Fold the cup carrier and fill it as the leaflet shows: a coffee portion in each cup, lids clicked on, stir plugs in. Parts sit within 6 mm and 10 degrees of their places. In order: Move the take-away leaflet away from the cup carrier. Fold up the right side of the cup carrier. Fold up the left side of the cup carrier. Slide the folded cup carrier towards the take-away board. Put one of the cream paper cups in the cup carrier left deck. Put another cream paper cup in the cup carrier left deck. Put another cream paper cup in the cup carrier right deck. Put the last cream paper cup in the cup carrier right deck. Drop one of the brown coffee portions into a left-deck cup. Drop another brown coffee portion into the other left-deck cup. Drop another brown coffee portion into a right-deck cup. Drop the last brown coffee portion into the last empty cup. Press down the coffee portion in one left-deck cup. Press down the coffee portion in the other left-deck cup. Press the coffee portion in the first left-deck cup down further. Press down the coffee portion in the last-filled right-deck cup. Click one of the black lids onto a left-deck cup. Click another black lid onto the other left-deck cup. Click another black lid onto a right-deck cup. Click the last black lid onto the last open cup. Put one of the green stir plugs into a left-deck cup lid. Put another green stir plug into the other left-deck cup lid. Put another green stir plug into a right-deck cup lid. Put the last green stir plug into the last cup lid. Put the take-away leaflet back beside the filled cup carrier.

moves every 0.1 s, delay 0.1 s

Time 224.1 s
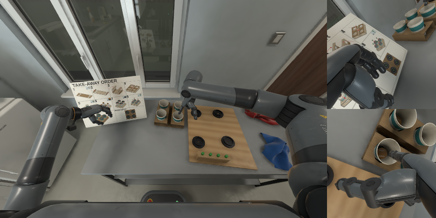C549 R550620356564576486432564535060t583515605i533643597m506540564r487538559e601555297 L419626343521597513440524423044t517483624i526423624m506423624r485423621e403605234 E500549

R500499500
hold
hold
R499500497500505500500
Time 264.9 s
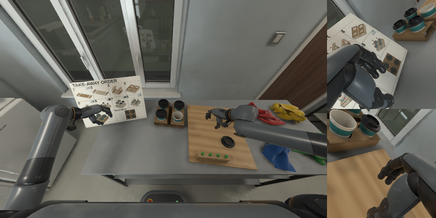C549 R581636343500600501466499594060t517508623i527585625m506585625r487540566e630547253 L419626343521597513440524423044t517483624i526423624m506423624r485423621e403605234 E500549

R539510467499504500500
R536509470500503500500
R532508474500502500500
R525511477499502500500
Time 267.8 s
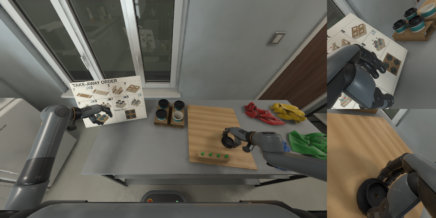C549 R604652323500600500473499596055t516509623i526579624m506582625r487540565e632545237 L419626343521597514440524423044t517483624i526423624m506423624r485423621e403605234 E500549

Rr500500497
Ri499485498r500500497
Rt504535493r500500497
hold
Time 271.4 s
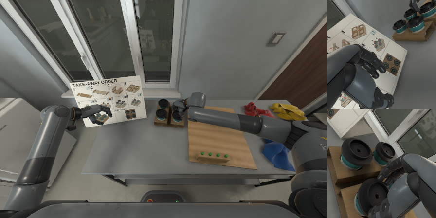C549 R527635362500600502447498585054t514510624i526579624m506583625r486542556e609571285 L419625343521597514440524423044t517483624i526423624m506423624r485423621e403605235 E500549

R501513500
R501508500
R502502499
R502500499
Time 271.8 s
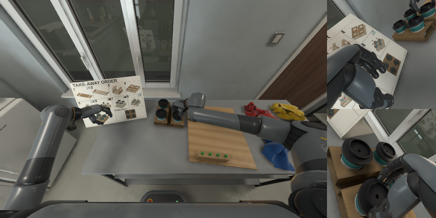C549 R527635362500600502447498585054t514510623i526579624m506583625r486542556e609571285 L419625343521597514440524423044t517483624i526423624m506423624r485423621e403605235 E500549

R502500499
hold
R501500499
hold
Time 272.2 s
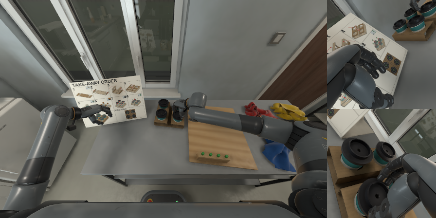C549 R527634361500600502447499585054t515510624i526579624m506583625r486542556e610570284 L419625343521597513440524423044t517483624i526423624m506423624r485423621e403605234 E500549

hold
R500499500t504527496i499489499m500487497r500500501
Rt503516499i500496500m500493499r500499504
R500499500t502503500i500503500m500500499r500499505
Rt502498500i501506500m500502500r500497507
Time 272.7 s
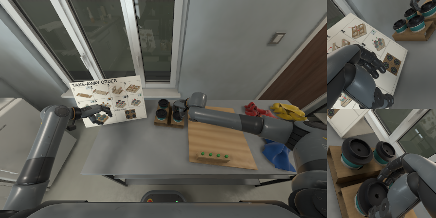C549 R527634361500600501447499585054t516511624i527580625m506583625r487542559e610570284 L419625343521597513440524423044t517483624i526423624m506423624r485423621e403605234 E500549

Rr500499507
R500498500t501497500m500501500
R500492500t500499500
R500486500
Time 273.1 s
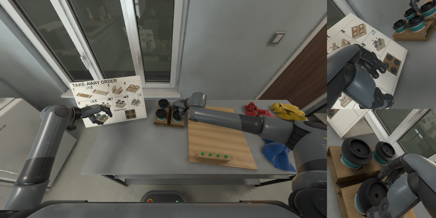C549 R527634361500600501447499585059t517509624i527585625m506585625r487540566e610570284 L419625343521597513440524423044t517483624i526423624m506423624r485423621e403605234 E500549

R500483500
R500484500
R500491500
hold
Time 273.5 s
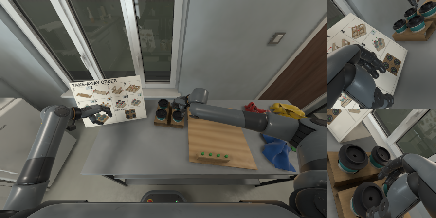C549 R527627361500600502447499585060t517508624i527585625m506585625r487541567e611567284 L419625343521597513440524423044t517483624i526423624m506423624r485423621e403605234 E500549

hold
R500499500 L500499500
R500495500e500492501 L500495500e499494499
R500487500e500484501 L500487500e499486499
R500479500e500480500 L500480499e500481500
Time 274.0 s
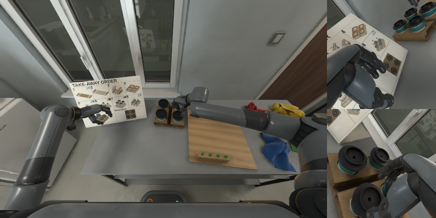C549 R527626361500600501447499585060t517508624i527585625m506585625r487541567e611564284 L419625343521597513440524423044t517483624i526423624m506423624r485423621e402604234 E500549

R500475499e501478500 L500475499e499479500
R500476499e501478500 L500475500e499479500
R500479500e500479500 L500479500e500480500
R500481500e500480500 L500481500e501480500
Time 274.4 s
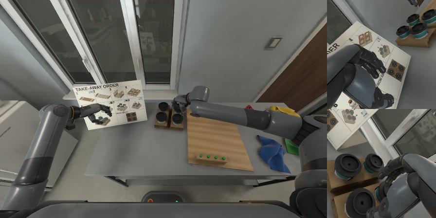C549 R527625361500600502447499585060t517508624i527585625m506585625r487541567e612564285 L419624343521597514440524423044t517483624i526423624m506423624r485423621e402604234 E500549

R500484500e499482500 L500485500e501480499
R500492500e499489500 L500492500e501486499
hold
hold
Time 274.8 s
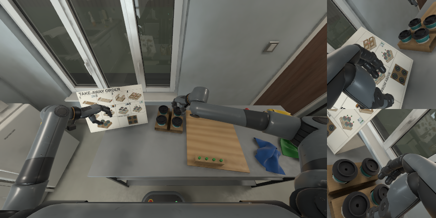C549 R527627361500600501447499585060t517508624i527585625m506585625r487541567e611566285 L419626343521597513440524423044t517483624i526423624m506423624r485423621e403605234 E500549

hold
hold
R506503488t500502500i500499500m500498500
R512508474t500507500i499493500m500493500
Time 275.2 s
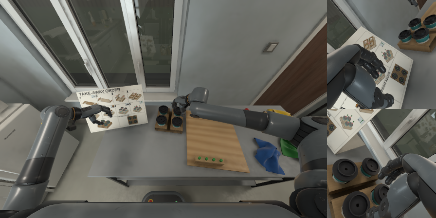C549 R527627361500600501447499585060t517508624i527585625m506585625r487541567e611566284 L419626343521597513440524423044t517483624i526423624m506423624r485423621e403605234 E500549

R518512463t500512500i499488500m500488500
R521513457500501500500t500511500i499488500m500488500
R522515455499501500500t500510500m500495500
R521516455t500502500i499494500m500495500
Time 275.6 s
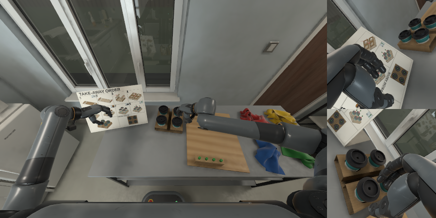C549 R536632344500600502448499585036t517520624i526573625m506573625r487541567e622565269 L418626343521597513440524423044t517483624i526423624m506423624r485423621e402605234 E500549

R521516456t500503500
R521515456499501500500t500502499m500498499
R522515455t500510498i500495499m500495499r500500498
R522515455t500501500i500499500m500499500r500499500e511479468
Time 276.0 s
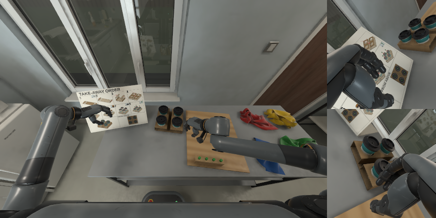C549 R544638327500600501449499586029t517523624i525569625m506569624r487541567e628562257 L419626343522597513440524423044t517483624i526423624m506423624r485423621e403605234 E500549

R521515456t500505499i500497499m500497499r500500499e508480470
R520515458499501500500t500497501i500502500m500502500r500500501e506481472
R517513465e504483477
R512509475m500502501
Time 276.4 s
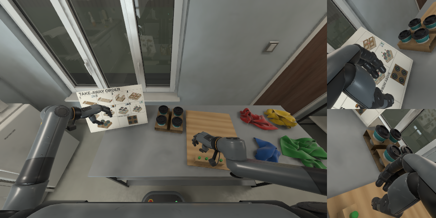C549 R555646305500600501450500586023t517527623i525567624m506568624r487540566e632552241 L419625343521597513440524423044t517483624i526423624m506423624r485423621e402605234 E500549

R507505487
Ri500501500
hold
hold
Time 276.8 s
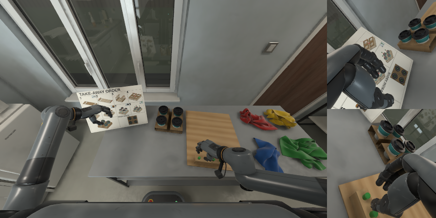C549 R557648300501600500450500586026t517525624i525568624m506569625r487540567e632551239 L419626343521597514440524423044t517483624i526423624m506423624r485423621e403605234 E500549

R496511498499500501500
R494521497
R496523498
R499519499
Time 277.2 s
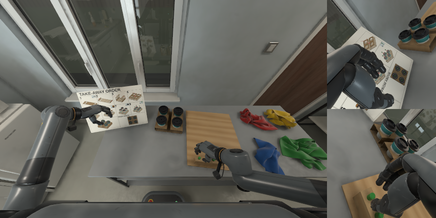C549 R556653300500600499450500586027t517525624i525569624m506569625r487540567e632556239 L419626343521597513440524423044t517483624i526423624m506423624r485423621e403605234 E500549

R500511500
L500500500
hold
hold
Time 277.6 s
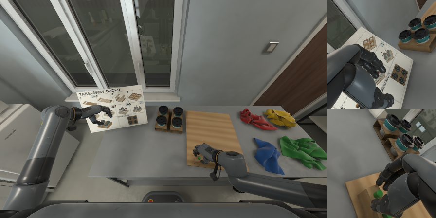C549 R555658300500600499450500586027t517525624i525569624m506569625r487540567e631561238 L419626343521597513440524423044t517483624i526423624m506423624r485423621e403605234 E500549

Rt500505500i500496500m500495500
hold
Rt500505500i500496500m500495500
Rt500504500i500496500m500495500
Rt500504500i500496500m500495500
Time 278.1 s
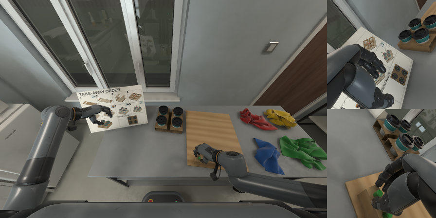C549 R555658300500600499450500586018t517530624i525565624m506564625r487540567e631561238 L419626343521597513440524423044t517483624i526423624m506423624r485423621e403605234 E500549

Rt500504500i500496500m500495500
Rt500504500i500496500m500495500
Rt500505500i500496500m500495500
Rt499500500m500495500
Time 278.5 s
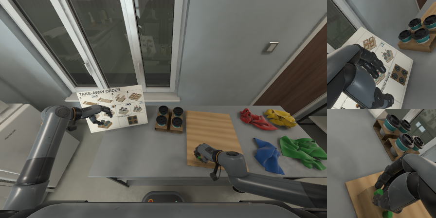C549 R555658300500600499450500586008t517534624i525560625m506558625r487540567e631561238 L419626343521597513440524423044t517483624i526423624m506423624r485423621e403605234 E500549

Rt500503499i500499500m500499499
Rt501509497i500497499m500497498r500500498
Rt501513496i500496499m500497498r500500497
Ri500495498m500496498r500500497
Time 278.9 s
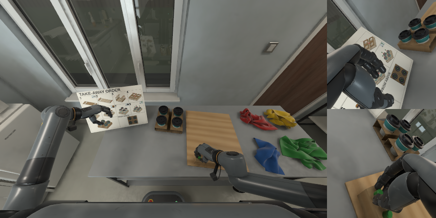C549 R555658300500600499450500586006t517534624i525559625m506556625r487540566e631561238 L419626343521597513440524423044t517483624i526423624m506423624r485423621e403605234 E500549

Rm500495498r500500497
Ri500494498r500500497
Rt501511497r500500497
Rr500500497
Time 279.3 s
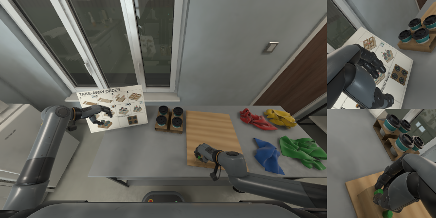C549 R555658300500600499450500586005t517536623i525559625m506556625r487540562e631561238 L419626343521597513440524423044t517483624i526423624m506423624r485423621e403605234 E500549

R500492500
R500479500r500501497
R500476500
R499484501
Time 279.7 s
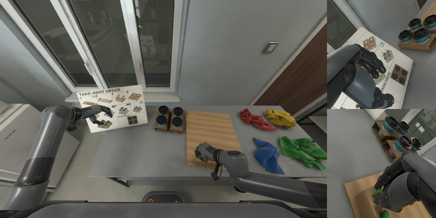C549 R555652300500600500450500586005t517536624i525559625m506556625r487541558e632555238 L419626343521597513440524423044t517483624i526423624m506423624r485423621e403605234 E500549

R499491501r500501499
R500493501
R500493501500499500500
R499493501
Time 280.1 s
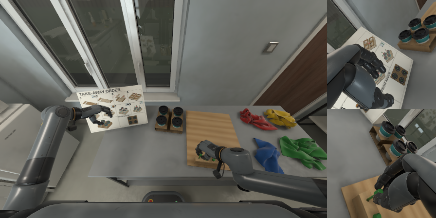C549 R555648300500600500450500586005t517536624i525559625m506556625r487542557e632552239 L419626343521597513440524423044t517483624i526423624m506423624r485423621e403605234 E500549

R499493501
R499493501
R499493501
R500493501
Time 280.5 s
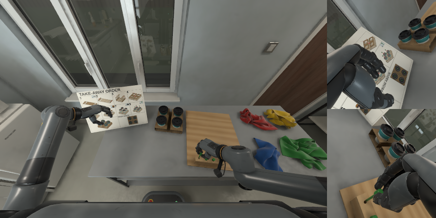C549 R555645300500600499449500586005t517536624i525559625m506556625r487542557e632550239 L419626343521597513440524423044t517483624i526423624m506423624r485423621e403605234 E500549

R499493501e500491504
R496493501500499500500e499487512
R497493501e497482517
R501492502e497478514
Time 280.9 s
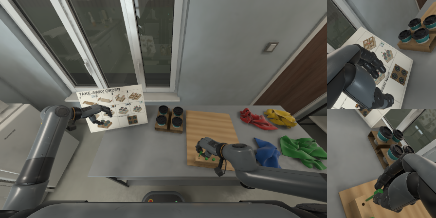C549 R554641301500600500448500586005t517536624i525559625m506556625r487542557e632545242 L419625343521597513440524423044t517483624i526423624m506423624r485423621e402605234 E500549

R501492504500501501500e496480513
R498491507e495486514
R496491509e496488514
R495491509e495489515
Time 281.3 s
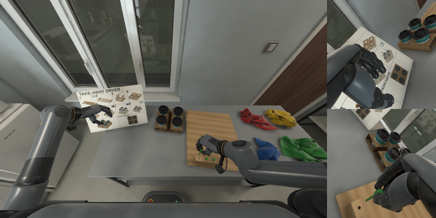C549 R553637303499600500449500586005t517536624i525559625m506556625r487542557e630536249 L419625343521597513440524423044t517483624i526423624m506423624r485423621e402605234 E500549

R494491509e496490513
R495491509500499499500e496491511
R495492509e496492511
R491492516
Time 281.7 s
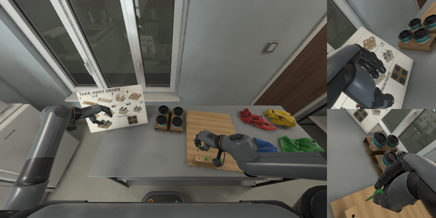C549 R551634307499600500448500586005t517536624i525559625m506556625r487542557e629532253 L419626343521597513440524423044t517483624i526423624m506423624r485423621e403605234 E500549

R483494530500499500500
R476496541500498500500
R474498546500498500500t502512496m500494497r500501500
R474499546500498500500t502513496i499493498
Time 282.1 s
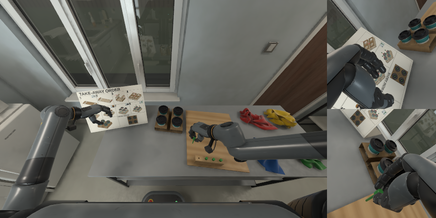C549 R544631319500600500447500585005t517536624i525559625m506556625r487542557e624531267 L419625343521597514440524423044t517483624i526423624m506423624r485423621e402605234 E500549

R474499544501498500500t503514495i499492497m500493497
R475499543501498500500t502514495
R475499543
R475499545501498500500m500494497
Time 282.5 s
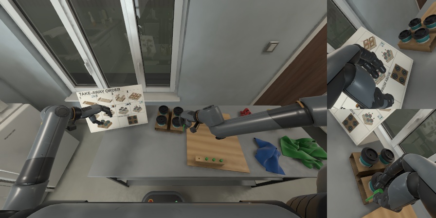C549 R531631341500600499444501583004t517536623i525559625m506555624r486543557e609531289 L419625343521597514440524423044t517483624i526423624m506423624r485423621e402605234 E500549

R475499545501498500500e464495530
R474499545501498500500e461494528
R475499544501498500500e460498525
R476500544e458499522
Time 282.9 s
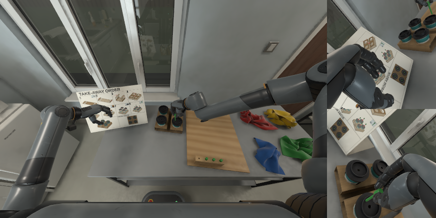C549 R521631358500600499442500581003t518537623i525559625m506555624r486543557e596529299 L419626343521597513440524423044t517483624i526423624m506423624r485423621e402605234 E500549

R476500544500499500500e452497520
R476500544500498500500e444497518
R476501544501498500500e435496513
R479505537e437503508
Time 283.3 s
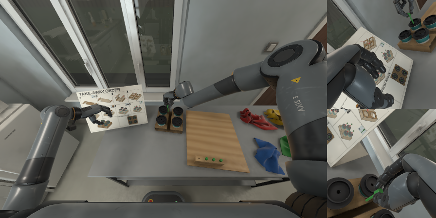C549 R509631380499600499439501580003t518537623i525559625m506555624r486543557e565527309 L419626343521597513440524423044t517483624i526423624m506423624r485423621e402605234 E500549

R486511524501499499500e459514504
R494514511e484517502
R502510504501500500500e498510501
Re503504501
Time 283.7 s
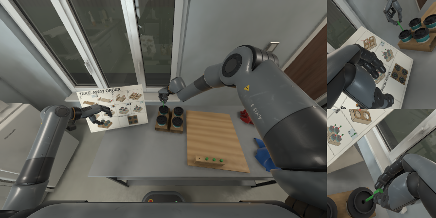C549 R503635389500600500438501579003t518537623i525559625m506555624r486543557e554532310 L419626343522597513441524423044t517483624i526423624m506423624r485423621e403605234 E500549

R502501499
hold
hold
R497509495501500503500
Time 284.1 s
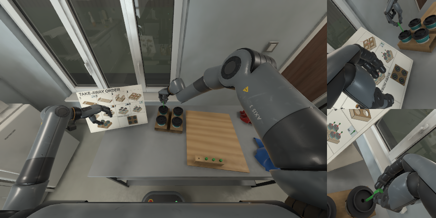C549 R503635389500600500438500579003t518537623i525559625m506555624r486543557e554532310 L419626343521597513440524423044t517483624i526423624m506423624r485423621e403605234 E500549

R499511496503500505500
R505509501503500504500
R504510502502500502500
R500517500
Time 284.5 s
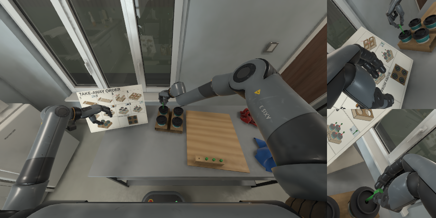C549 R503639389495600503438495579003t518537623i525559625m506555624r486543557e565540311 L419626343521597513440524423044t517483624i526423624m506423624r485423621e402605234 E500549

R498521499
R498521499
R500520500
R501512500
